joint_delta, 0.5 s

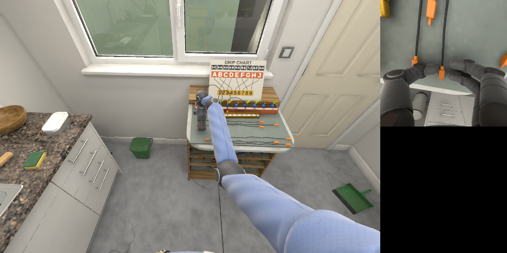R joints 39 -8 0 59 -40 -99 -142, 943 -56 857, 0 0 -100, -99 -12 0, 21, tips 0 -23 158, 15 21 160, -15 21 160. Torso joints 896. Base. Camera 139 -1 1712, 68 1 -73, 2 -100 0

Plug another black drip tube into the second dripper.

R500501498498500503501486t500507500i500491500m500493500 B500500500
